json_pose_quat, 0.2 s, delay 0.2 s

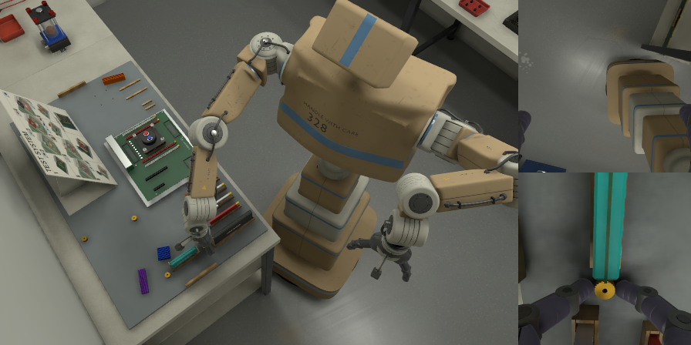R 493 -228 25, 0 0 -100, -35 -94 0, 19, tips 0 -18 146, 0 17 147. L 369 256 360, 0 0 -100, 0 -100 0, 126, tips 0 75 146, 0 -74 147. Base. Camera 773 171 1388, -39 -25 -88, -53 85 0
{"right": {"position": [0.493, -0.228, 0.025], "rotation": [0.001, -0.984, 0.178, 0.001], "gripper": 0.019, "thumb": [0.000, -0.018, 0.146], "index": [0.000, 0.017, 0.147]}, "left": {"position": [0.369, 0.256, 0.360], "rotation": [0.000, 1.000, -0.001, -0.001], "gripper": 0.126, "thumb": [0.000, 0.075, 0.146], "index": [0.000, -0.074, 0.147]}, "base": [0.000, 0.000, 0.000]}

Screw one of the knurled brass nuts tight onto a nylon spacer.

{"right": {"position": [0.493, -0.229, 0.024], "rotation": [0.000, -0.984, 0.178, 0.001], "gripper": 0.000, "thumb": [0.000, -0.004, 0.141], "index": [0.000, -0.003, 0.139]}, "left": {"rotation": [0.000, 1.000, 0.000, -0.001]}}
